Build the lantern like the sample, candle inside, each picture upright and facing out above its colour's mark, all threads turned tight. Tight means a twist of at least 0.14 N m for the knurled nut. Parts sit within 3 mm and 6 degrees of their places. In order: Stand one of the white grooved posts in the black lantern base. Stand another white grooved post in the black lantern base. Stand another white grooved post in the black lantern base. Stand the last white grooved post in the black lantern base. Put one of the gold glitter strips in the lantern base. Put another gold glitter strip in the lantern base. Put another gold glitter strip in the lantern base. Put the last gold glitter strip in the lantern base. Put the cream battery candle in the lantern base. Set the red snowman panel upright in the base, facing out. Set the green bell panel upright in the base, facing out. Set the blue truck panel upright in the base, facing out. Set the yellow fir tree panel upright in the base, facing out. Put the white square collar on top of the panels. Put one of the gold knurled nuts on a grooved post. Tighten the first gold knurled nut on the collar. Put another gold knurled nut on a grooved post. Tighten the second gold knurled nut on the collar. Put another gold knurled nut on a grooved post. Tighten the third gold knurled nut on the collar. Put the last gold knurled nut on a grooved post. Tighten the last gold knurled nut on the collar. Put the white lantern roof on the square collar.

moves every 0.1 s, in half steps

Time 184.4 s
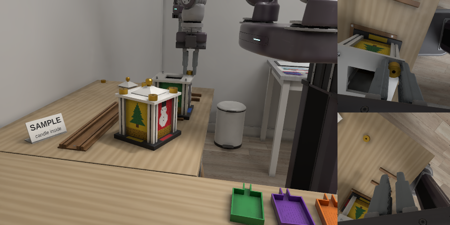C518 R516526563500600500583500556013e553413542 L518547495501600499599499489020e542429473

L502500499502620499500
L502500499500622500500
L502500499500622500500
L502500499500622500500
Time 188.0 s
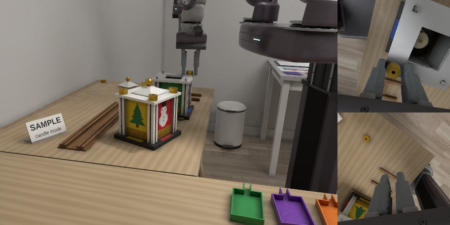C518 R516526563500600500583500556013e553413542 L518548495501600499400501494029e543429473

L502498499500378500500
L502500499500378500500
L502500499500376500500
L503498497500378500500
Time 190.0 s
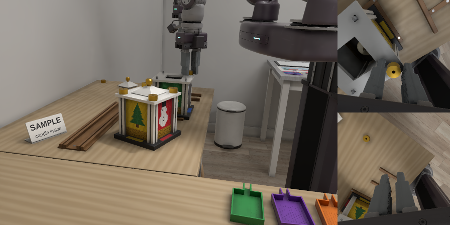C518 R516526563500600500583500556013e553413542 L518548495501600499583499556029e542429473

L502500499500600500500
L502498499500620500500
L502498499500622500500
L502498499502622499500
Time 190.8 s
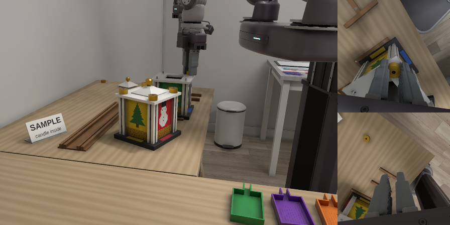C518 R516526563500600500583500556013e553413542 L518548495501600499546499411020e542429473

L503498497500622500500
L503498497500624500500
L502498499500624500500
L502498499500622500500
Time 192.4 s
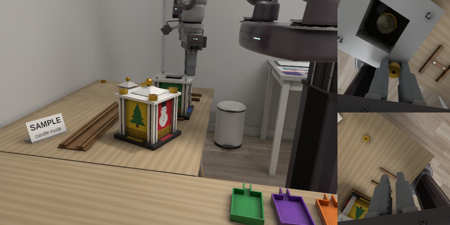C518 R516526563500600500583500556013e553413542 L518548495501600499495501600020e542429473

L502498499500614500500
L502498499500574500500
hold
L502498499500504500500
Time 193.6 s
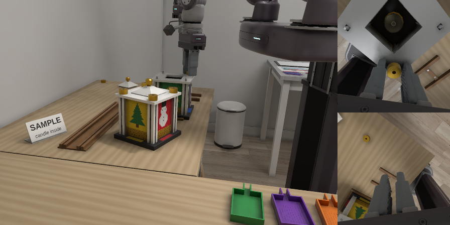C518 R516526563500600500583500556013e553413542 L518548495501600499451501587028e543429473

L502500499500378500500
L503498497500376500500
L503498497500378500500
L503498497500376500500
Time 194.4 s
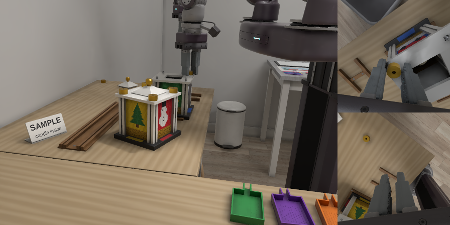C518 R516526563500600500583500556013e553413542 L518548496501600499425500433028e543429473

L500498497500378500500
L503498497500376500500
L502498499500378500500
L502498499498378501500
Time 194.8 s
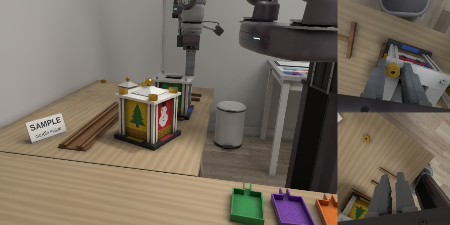C518 R516526563500600500583500556013e553413542 L518548495501600499505499400028e543429473

L502498499498378501500
L503500497501376502500
L503500497501378502500
L502498499500378500500
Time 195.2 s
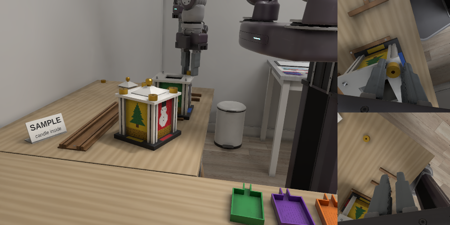C518 R516526563500600500583500556013e553413542 L518548495501600499581499441028e543429473

L502498499500376500500
L502498499498378501500
L502498499498376501500
L502498499500386503500
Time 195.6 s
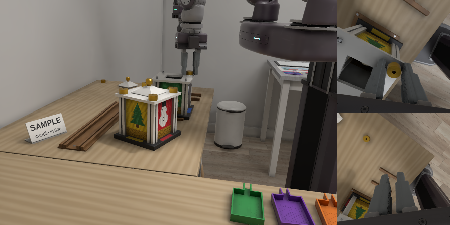C518 R516526563500600500583500556013e553413542 L518548496501600499596499527028e543430473

L503498497501428502500
L503498497500472500500
L502498499500494500500
hold
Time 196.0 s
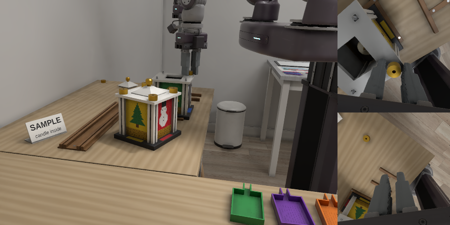C518 R516526563500600500583500556013e553413542 L518548495501600499583500556028e543429473

hold
L502498499500550500487
L502500496500600500500
L503500497500622500500
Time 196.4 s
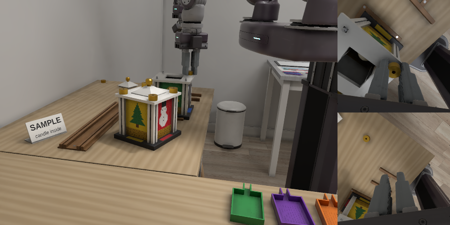C518 R516526563500600500583500556013e553413542 L518548496501600499597499525020e543429473

L503500497502622499500
L503500497502624499500
L502500496500622500493
L502500496500624500504
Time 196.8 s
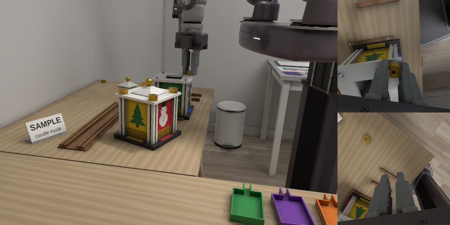C518 R516526563500600500583500556013e553413542 L518548496501600499580499440020e543429473

L500500497500624500500
L502500499500622500500
L502500499500624500500
L502500499499624498500
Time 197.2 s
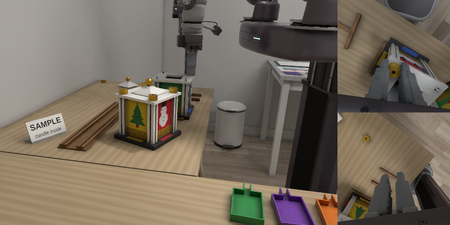C518 R516526563500600500583500556013e553413542 L518548495500600499503499400020e543429473

L502500499499622498500
L502500499500622500500
L502500499500624500500
L502500499500624500500
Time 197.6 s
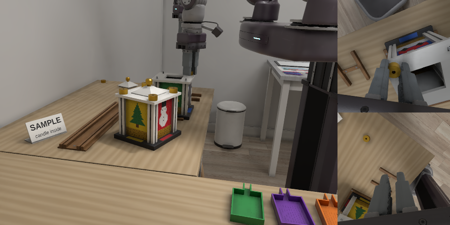C518 R516526563500600500583500556013e553413542 L518548495500600499424500435020e543430473

L502500499502622499500
L502500499502622499500
L502500499500624500500
L502500499500622500500
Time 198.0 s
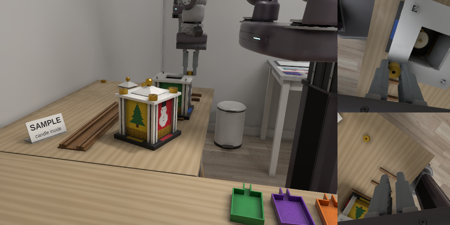C518 R516526563500600500583500556013e553413542 L518548495501600499402501518020e543430473

L502500499500622500500
L500500497500622500500
L500498497500624500500
L502498499500624500500
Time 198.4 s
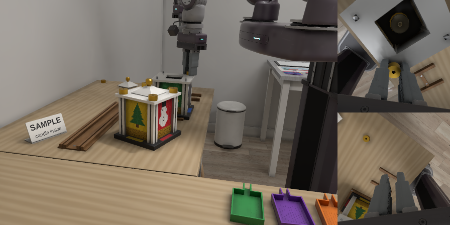C518 R516526563500600500583500556013e553413542 L518548495500600499452501588020e543430473

L502498499500624500500
L502498499499622498500
L500498497499614498500
L500498497500574500500
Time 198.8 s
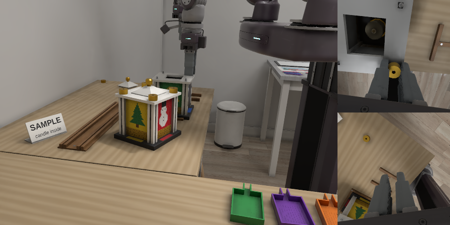C518 R516526563500600500583500556013e553413542 L518548496501600499537501593020e543430473

hold
hold
hold
L503498497500450500510
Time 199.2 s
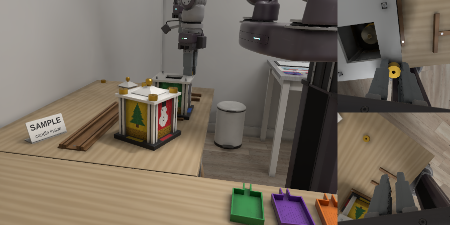C518 R516526563500600500583500556013e553413542 L518548495501600499548501588020e543430473

L503498497500400500508
L503498497500380500500
L502500499500378500500
L502500499500378500500
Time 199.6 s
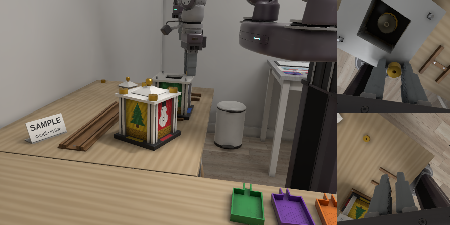C518 R516526563500600500583500556013e553413542 L518548495501600499472501596028e543430473

L502498499498376501500
L502498499498376501500
L502498499500376503500
L503498497501376502500
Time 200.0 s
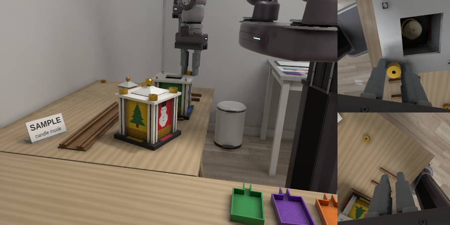C518 R516526563500600500583500556013e553413542 L518548495501600499407501537028e543430473

L502498499500378500500
L502500499500378500500
L502500499500378500500
L502498499500376500500
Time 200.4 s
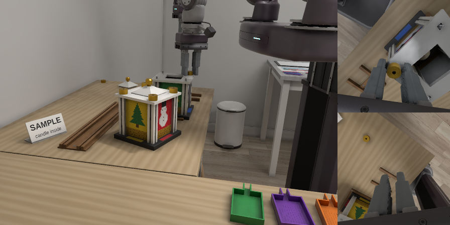C518 R516526563500600500583500556013e553413542 L518548496501600499412500452028e543430473

L500498497500378500500
L502498496500376500500
L503498497498378501500
L502498499498378501500
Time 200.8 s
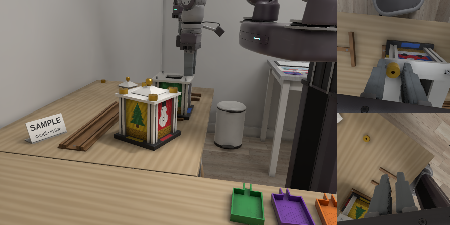C518 R516526563500600500583500556013e553413542 L518548495501600499483499401028e543430472

L502498499501378502500
L502498499501378502500
L503498497500376500500
L502500499500378500500
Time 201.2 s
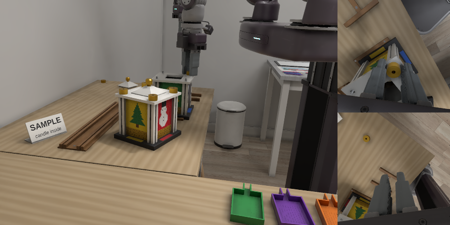C518 R516526563500600500583500556013e553413542 L518548495501600499566499425028e543430472

L502500499500378500500
L502498499498376501500
L503498497498376501500
L503498497501378502500
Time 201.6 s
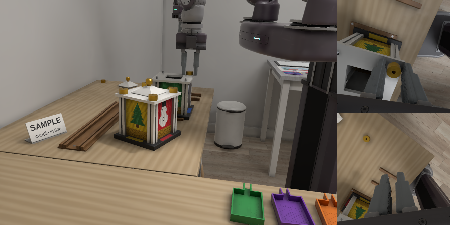C518 R516526563500600500583500556013e553413542 L518548495501600499600499505028e543430473

L503498497501386502500
L502498499500426500500
hold
hold
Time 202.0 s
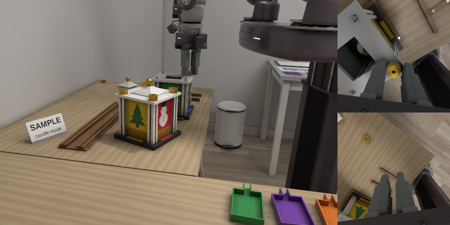C518 R516526563500600500583500556013e553413542 L518548496501600499582499557028e543430472

hold
L503500497500550500487
L502498496500600500500
L502498499500622500500
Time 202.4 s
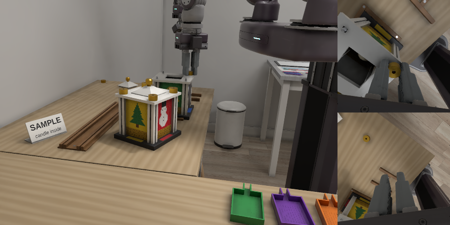C518 R516526563500600500583500556013e553413542 L518548495501600499597499525020e543430472

L502498499500622500500
L502498499502624499500
L502498499502624499493
L502498499502624499504
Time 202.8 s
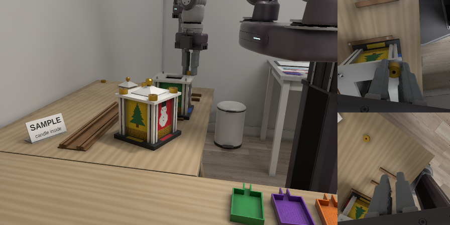C518 R516526563500600500583500556013e553413542 L518548495501600499580499440020e543430472

L502498499502622499500
L502498499502622499500
L503498497500622500500
L503498497500622500500
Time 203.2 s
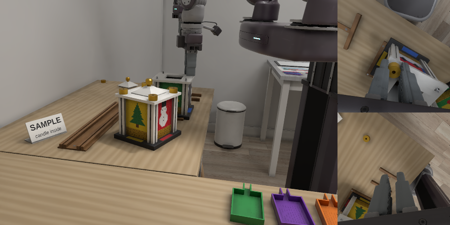C518 R516526563500600500583500556013e553413542 L518548496501600499504499400020e543430472

L503498497500624500500
L500498497500624500500
L500498497500624500500
L502498499500622500500
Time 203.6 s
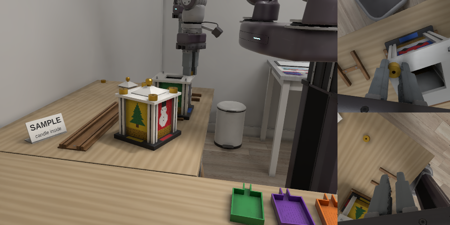C518 R516526563500600500583500556013e553413542 L518548495500600499424500435020e543430472

L502498499500624500500
L502498499500624500500
L502498499500622500500
L502498499499622498500
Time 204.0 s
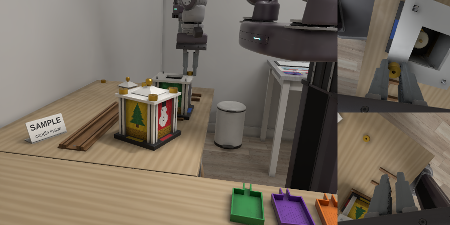C518 R516526563500600500583500556013e553413542 L518548495500600499402500518020e543430472

L502498499499624498500
L502498499502624499500
L502498496502622499500
L502498496500622500500
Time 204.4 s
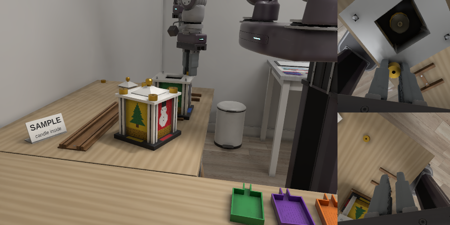C518 R516526563500600500583500556013e553413542 L518548496501600499452501588020e543430472

L502498499500624500500
L502498499500624500500
L502498499500614500500
L502498499500572500500
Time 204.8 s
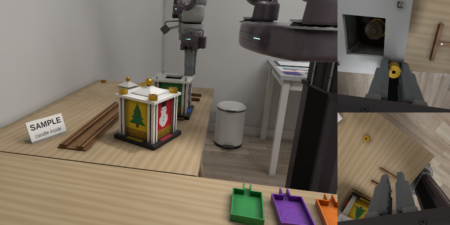C518 R516526563500600500583500556013e553413542 L518548495501600499537501593020e543430472

L502498499500528500500
hold
hold
L502498499500452500510
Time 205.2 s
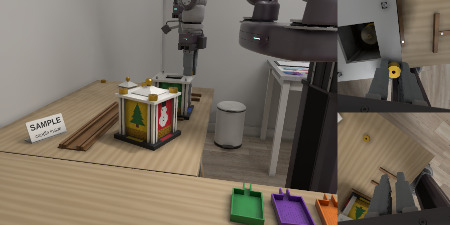C518 R516526563500600500583500556013e553413542 L518548495501600499548500588020e543430472

L502498499500402500508
L502498499500380500500
L502498496500378500500
L502498496500378500500
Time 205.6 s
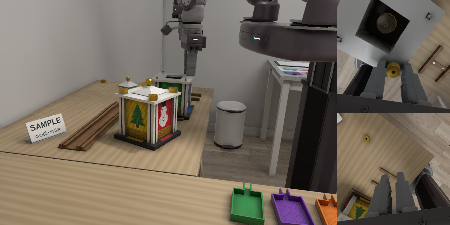C518 R516526563500600500583500556013e553413542 L518548496501600499472501596028e543430472

L503498497500380500500
L502500499500380500500
L502500499498380501500
L502498499498378501500
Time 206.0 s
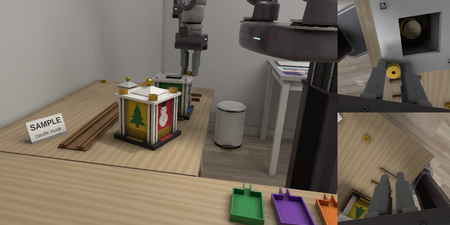C518 R516526563500600500583500556013e553413542 L518548495501600499408501540028e543430472

L503498497500378500500
L503498497500380500500
L503498497500380500500
L502498499500378500500
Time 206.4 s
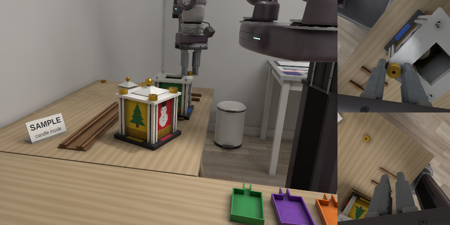C518 R516526563500600500583500556013e553413542 L518548495501600499411500455028e543430472

Re502500499 L502500499500378500500e494496505
L502500499500378500500
L502498499500378500500
L500498497500380503500
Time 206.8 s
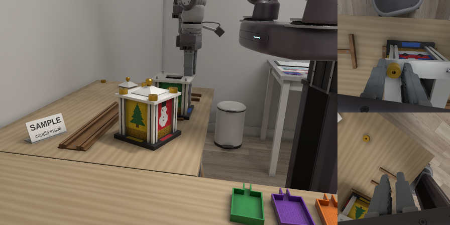C518 R516527563500600500583500556013e553413542 L518548496501600499478499402028e542430473

L500498497500380503500
L503498497500380500500
L502498499500378500500
L502498499500378500500
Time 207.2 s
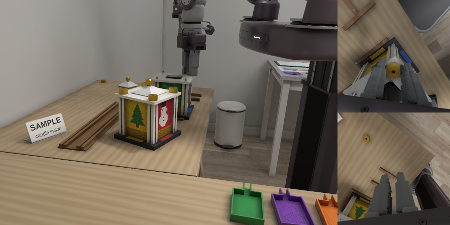C518 R516526563500600500583500556013e553413542 L518548495501600499552498415028e543430473

L502500499501386502500
L502498499501428502500
L503498497500472500500
hold
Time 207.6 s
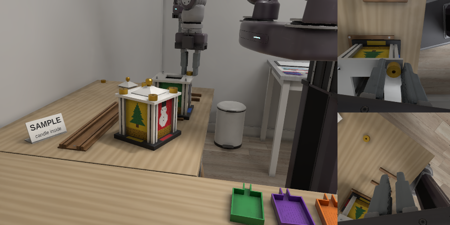C518 R516526563500600500583500556013e553413542 L518548495501600499594499465028e543430473

hold
L502498499500550500485
L502498499500600500500
L502498499500622500500
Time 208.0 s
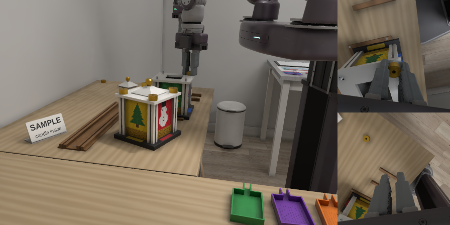C518 R516526563500600500583500556013e553413542 L518548495501600499576498435020e543430473

L502498499500622500500
L502498499502622499500
L502498499502624499490
L502498499502622499500
